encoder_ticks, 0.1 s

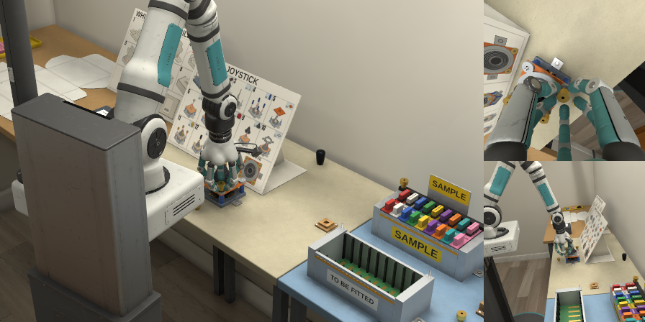R joints -7 28 135 14 12 -156, 434 57 883, 9 6 -99, -86 51 -4, 32, tips 0 -24 146, 23 -7 146, 14 20 147, -14 20 146, -20 -8 146. Torso joints 746. Base. Camera -980 -1042 2034, 69 50 -52, 59 -81 0
1972,2362,3588,2207,2186,273,32,0,-24,146,23,-7,146,14,20,147,-14,20,146,-20,-8,146,746,0,0,2048

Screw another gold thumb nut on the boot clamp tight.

1969,2373,3584,2202,2176,149,33,0,-24,146,22,-7,146,14,20,147,-14,20,147,-24,-7,147,746,0,0,2048
